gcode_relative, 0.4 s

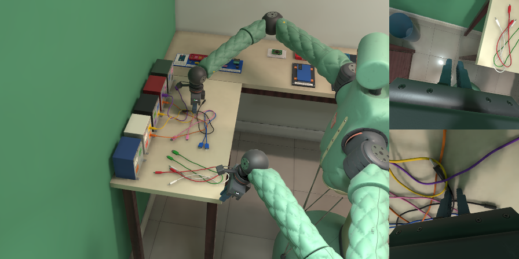R 765 -286 13, 5 1 -100, 16 -99 0, 13. L 555 377 199, 43 -1 -90, -2 -100 0, 12. Base. Camera 519 1299 1366, 11 -72 -68, -99 -16 1

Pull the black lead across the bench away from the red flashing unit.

T1 G91 G1 X0.0 Y0.5 Z-0.2 A0.0 B0.0 C0.0 S1.8
